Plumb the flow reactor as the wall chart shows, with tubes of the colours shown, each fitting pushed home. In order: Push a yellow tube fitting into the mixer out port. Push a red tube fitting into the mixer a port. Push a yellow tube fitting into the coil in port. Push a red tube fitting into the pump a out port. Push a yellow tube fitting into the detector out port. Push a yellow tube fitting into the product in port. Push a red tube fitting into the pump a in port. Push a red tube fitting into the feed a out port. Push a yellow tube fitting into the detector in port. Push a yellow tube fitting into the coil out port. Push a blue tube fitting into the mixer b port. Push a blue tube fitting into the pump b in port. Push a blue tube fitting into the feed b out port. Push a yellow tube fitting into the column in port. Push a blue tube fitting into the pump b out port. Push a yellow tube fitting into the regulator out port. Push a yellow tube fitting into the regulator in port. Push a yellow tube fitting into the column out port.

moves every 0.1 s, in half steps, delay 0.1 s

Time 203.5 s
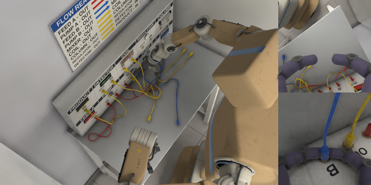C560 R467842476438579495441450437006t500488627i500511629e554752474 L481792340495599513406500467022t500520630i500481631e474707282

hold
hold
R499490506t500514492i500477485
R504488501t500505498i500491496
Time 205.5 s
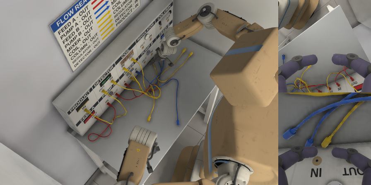C560 R494840497470589534426500433021t500481630i500519630e559741482 L481792341495599513406500467022t500520630i500481631e474707282

R496516499
R490536500e472524474
R492544500
R496534501
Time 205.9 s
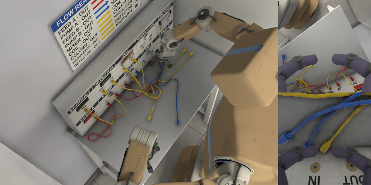C560 R493845497470589534425500433021t500481630i500519630e557744479 L481792341495599513406500467022t500520630i500481631e474707282

R495518505
R490504510
R487496512
R489496512
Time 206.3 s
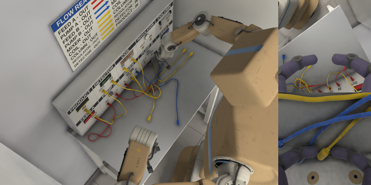C560 R491849499470589534425500433021t500481630i500519630e554747476 L481792341495599513406500467022t500520630i500481631e474707282

R495496507
Rt500499500
hold
hold
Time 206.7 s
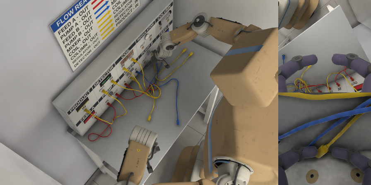C560 R489849501470589534425500433022t500480630i500519630e552748475 L481792341495599513406500467022t500520630i500481631e474707282

hold
R501500506t500502500i500498500
R500502510t500507498i500490496
R500502508t500504499i500495498
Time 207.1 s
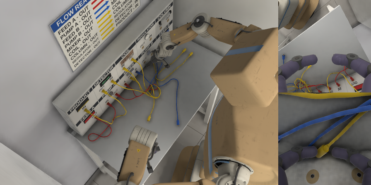C560 R489849502470589534425500433020t500481629i500518630e552748474 L481792341495599513406500467022t500520630i500481631e474707282

Rt500508497i500489495
Rt500509496i500487494
hold
Rt500506497i500493498
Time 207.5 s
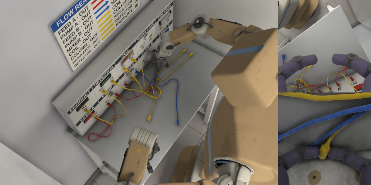C560 R489849502470589534425500433009t500485629i500511627e552749474 L481792341495599513406500467022t500520630i500481631e474707282

Rt500508497i500491497
Rt500512494i500486493
Rt500513493i500485492
R502498498
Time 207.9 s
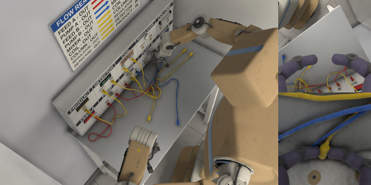C560 R489849502470589534425500433008t500486629i500511627e552749474 L481792340495599513406500467022t500520630i500481631e474707282

Ri500484492
Rt500513493
hold
hold
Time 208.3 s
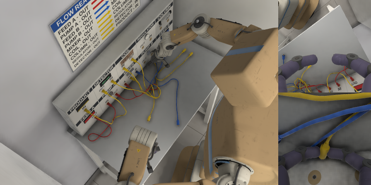C560 R489849502470589534425500433008t500486630i500511628e552749474 L481792340495599513406500467022t500520630i500481631e474707282

R504498489
R507498477
R512496460500502500500
R513496445500504500500
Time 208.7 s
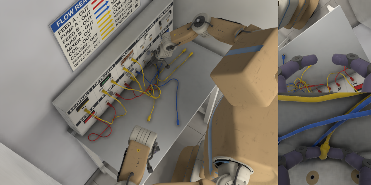C560 R490849499470589534425500434007t500487630i500511629e553748475 L481792341495599513406500467022t500520630i500481631e474707282

R508498438500508500500t500513492i500483490
R502498439500510500500t500512493i500484491
R500500449500508500500
R499500463500504500500t500513492i500482490
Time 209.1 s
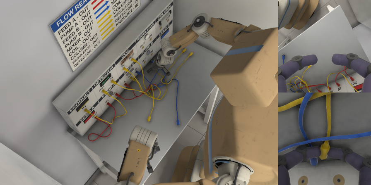C560 R491849488471589536421500438007t500487630i500511629e552749473 L481792340495599513406500467022t500520630i500481631e474707282

R500500482
hold
hold
hold
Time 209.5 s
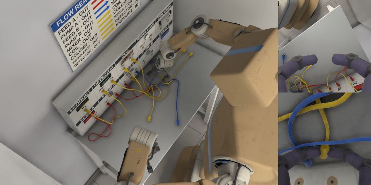C560 R490849486472589536421500439007t500487630i500511629e551750473 L481792341495599513406500467022t500520630i500481631e474707282

hold
R501498496500500500500t500512493i500483491
Rt500506495i500491495
Rt500498499i500502500
Rt500494501i500508502
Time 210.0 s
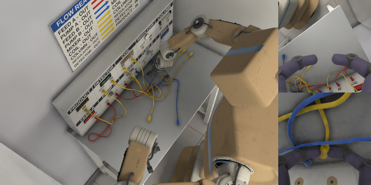C560 R490849486472589536421500439008t500486630i500511629e551750473 L481792341495599513406500467022t500520630i500481631e474707282

Rt500494501i500509502
Rt500494501i500508502
Ri500503500
Rt500497500
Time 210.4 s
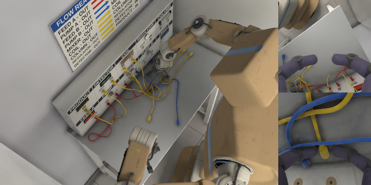C560 R490849485472589536421500439022t500480630i500519631e551750472 L481792340495599513406500467022t500520630i500481631e474707282

R505494497
R509488494
R514476491t500501500e500484510
R520464490
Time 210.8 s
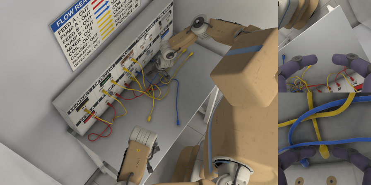C560 R491847484472589536421500439024t500479630i500519630e552748474 L481792341495599513406500467022t500520630i500481631e474707282

R524458501500496500500t500502500
R525456527500486500500
R519466551500478500500
R511482557500480500500
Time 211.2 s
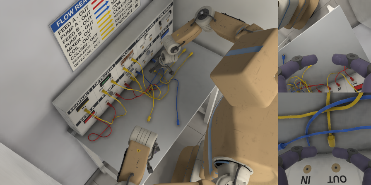C560 R496840489469589534426500432022t500480630i500519630e559742481 L481792340495599513406500467022t500520630i500481631e474707282

R504494544500486500500
R502498523
R501496506
hold
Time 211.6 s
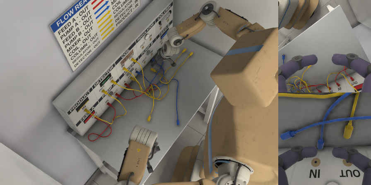C560 R496840495467589531431500428022t500481630i500519630e561741483 L481792341495599513406500466022t500520630i500481631e474707282

hold
hold
R493514513500508500500
R487532526500514500500
R486538528500514500500
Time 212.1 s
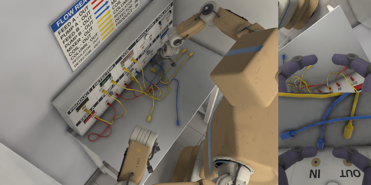C560 R495841496467589532430500429022t500481630i500519630e560742483 L481792341495599513406500467022t500520630i500481631e474707282

R488530520500510500500
R491522513500506500500
R495516507
R498506502
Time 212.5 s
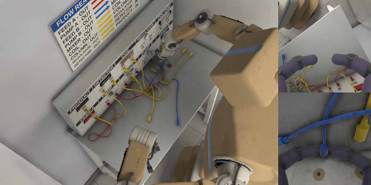C560 R492848501470589534424500435022t500481630i500519630e555748477 L481792341495599513406500467022t500520630i500481631e474707282

hold
hold
hold
Rt500504500i500495500
hold
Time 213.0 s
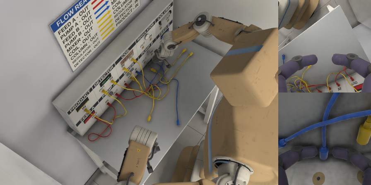C560 R492849502470589534424500435022t500481630i500519630e554749476 L481792341495599513406500467022t500520630i500481631e474707282

Rt500504500
Rt500503500i500495500
Rt500503500i500495500
Rt500503500
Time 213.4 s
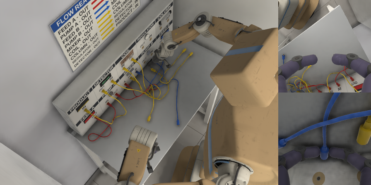C560 R492849502470589534424500435011t500486630i500513631e554749476 L481792341495599513406500467022t500520630i500481631e474707282

Rt500502498i500495497
Rt500510493i500483489
Rt500517487i500474479
Rt500518486i500472477
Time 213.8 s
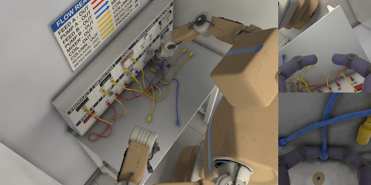C560 R492849502470589534424500435008t500487629i500511630e554749476 L481792341495599513406500467022t500520630i500481631e474707282

Rt500520486i500471476
Rt500517489i500474481
Rt500513492i500478486
Rt500509494i500483490
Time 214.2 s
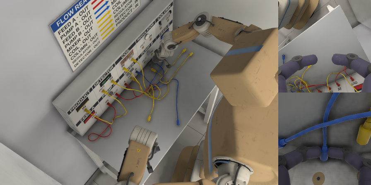C560 R492849502470589534424500435007t500488629i500511630e554749476 L481792341495599513406500467022t500520630i500481631e474707282

Rt500508495i500485491
hold
hold
R505492497
R507484493
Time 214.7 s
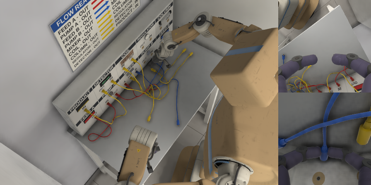C560 R492849502470589534424500435007t500487629i500511630e555748476 L481792341495599513406500467022t500520630i500481631e474707282

R512476490
R516472489500496500500
R519468487500480500500e522470525
R520468490500466500500
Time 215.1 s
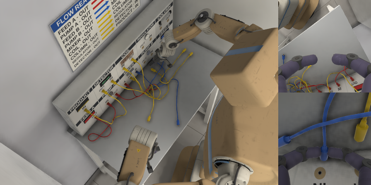C560 R494846500470589534425500434007t500487629i500511630e557746479 L481792341495599513406500467022t500520630i500481631e474707282

R520480502500468500500
R518494514500480500500t500510494i500483489
R512498513
hold
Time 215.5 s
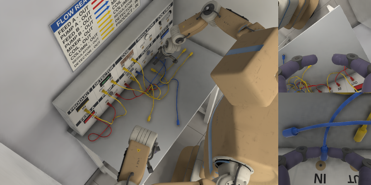C560 R497842501464589528439500421007t500487629i500511630e563741484 L481792341495599513406500467022t500520630i500481631e474707282

hold
hold
R493492503494498491500
R486486509487496483500
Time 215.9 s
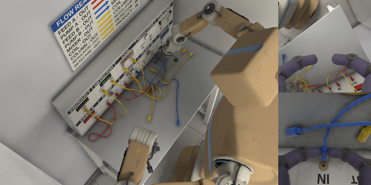C560 R498843501464589527439500420007t500487629i500511630e564741485 L481792341495599513406500467022t500520630i500481631e474707282

R482484511489498486500t500511493i500481488
R488490508495500493500t500512493i500480487
R488494508
R490494508
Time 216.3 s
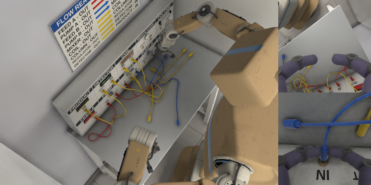C560 R494841504472594521441500420007t500487629i500511630e557740481 L481792341495599513406500467022t500520630i500481631e474707282

R493496505
R495494503t500514491i500477484
Rt500516489i500474481
Rt500518488i500472478
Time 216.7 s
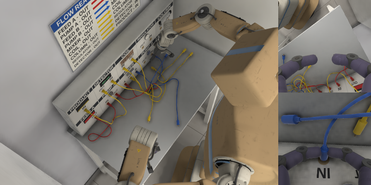C560 R493841505472594520441500420007t500487629i500511630e556741480 L481792340495599513406500467022t500520630i500481631e474707282

Rt500519486i500470475
hold
hold
R493494503
R491494504
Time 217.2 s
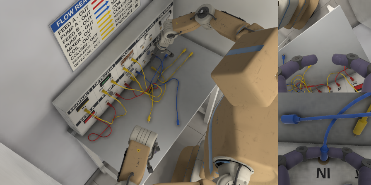C560 R493841505472594520441500419007t500488629i500511630e556741480 L481792341495599513406500467022t500520630i500481631e474707282

R488492508
R486492508
R486492509
R484490511
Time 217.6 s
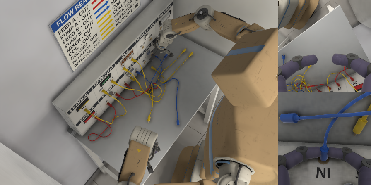C560 R493841505473594520441500419007t500488629i500511630e554741479 L481792340495599513406500467022t500520630i500481631e474707282

R481490513
R479490514
R484492511
hold
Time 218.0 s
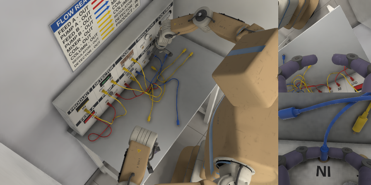C560 R492841506473594520441500419007t500488629i500511630e553742477 L481792340495599513406500467022t500520630i500481631e474707282

R488492508
R491492504
hold
hold
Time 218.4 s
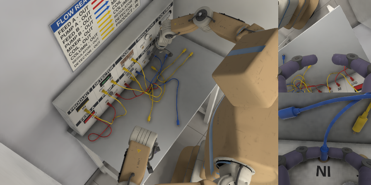C560 R492841506473594520441500420007t500488629i500511630e553742478 L481792341495599513406500467022t500520630i500481631e474707282

R491492504
hold
Rt500515490i500476483
R496492501t500505497i500491495
R500490498t500499500i500501500
R503484494t500497500i500503500
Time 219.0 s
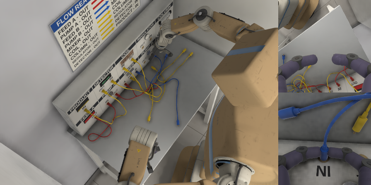C560 R492841506472594520441500420007t500487629i500511630e554742478 L481792340495599513406500467022t500520630i500481631e474707282

R507476493t500495500i500505500
R518466489t500493500i500507500
R531460486502504502500t500496500
R552464484505518507500
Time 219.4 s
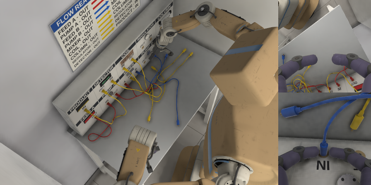C560 R494836505471594521440500420019t500481629i500517630e560737484 L481792341495599513406500467022t500520630i500481631e474707282

R571476481510534512500e557486532
R581492483515542515500t500500501e551498522
R584506486518544514500
R574518496518544512500
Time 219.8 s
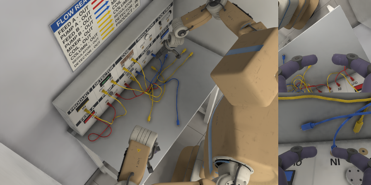C560 R508833502470589535423500436022t500480630i500519630e572735489 L481792341495599513406500467022t500520630i500481631e474707282

R559526510518542512500
R524528521515534509500
R497522528509524506500
R486510518506512501500
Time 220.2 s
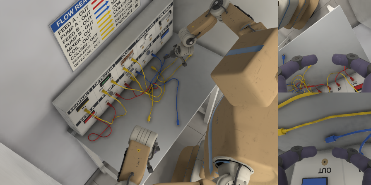C560 R517838505475582551410500457022t500480630i500519630e572740488 L481792341495599513406500467022t500520630i500481631e474707282

hold
hold
hold
R489516506
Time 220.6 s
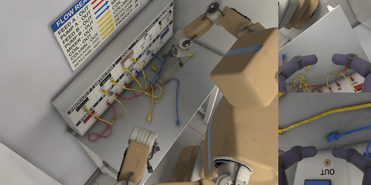C560 R515839507478581554408500462022t500480630i500519630e569742486 L481792341495599513406500467022t500520630i500481631e474707282

R475534513
R473538513
R478530510
R486522508
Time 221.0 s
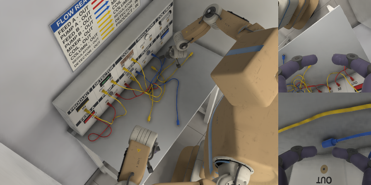C560 R512845510478581554408500462022t500480630i500519630e565746483 L481792341495599513406500467022t500520630i500481631e474707282

R491516506i500500501
R497508504
hold
hold
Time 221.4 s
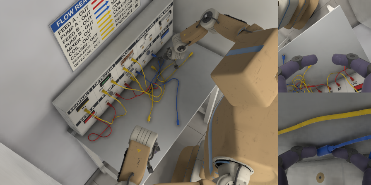C560 R509849511477581554408500461023t500480630i500519631e563749481 L481792340495599513406500467022t500520630i500481631e474707282

R500500502500494500500
R499502506500490500500
R499502506500492500500
hold
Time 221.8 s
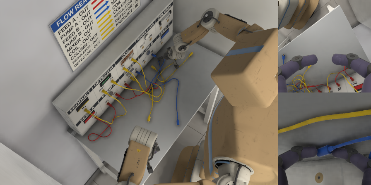C560 R509849512475581553409500458022t500480630i500519630e564749481 L481792340495599513406500467022t500520630i500481631e474707282

Rt500500501
hold
hold
Rt500499501i500495501
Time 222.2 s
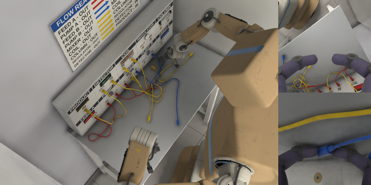C560 R509849512474581553410500456021t500481629i500519630e564749482 L481792340495599513406500467022t500520630i500481631e474707282

hold
Ri500500501
Rt500508497i500490495
Rt500516492i500479486
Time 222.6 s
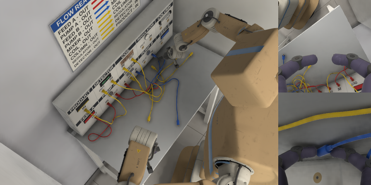C560 R508849512474581553410499456019t500480630i500516631e564749482 L481792340495599513406500467022t500520630i500481631e474707282

Rt500521487i500471477
Rt500519488i500474481
Ri500475483
hold
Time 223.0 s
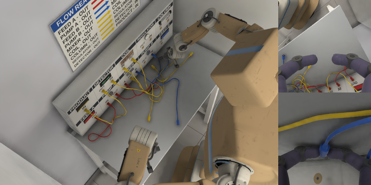C560 R508850512474581553410500456008t500486628i500511626e564749482 L481792341495599513406500467022t500520630i500481631e474707282

Rt500520487i500473482
Rt500520486i500473480
hold
hold
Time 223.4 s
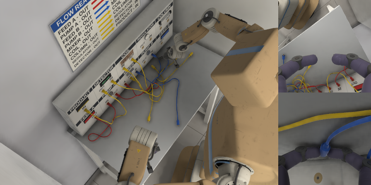C560 R509849512474581553410500456008t500487629i500511628e564749482 L481792340495599513406500467022t500520630i500481631e474707282

R505494497
R509486494500500500500
R516474491500498500500t500521485i500471479e509478514
R521466488500492500500t500518488i500475483
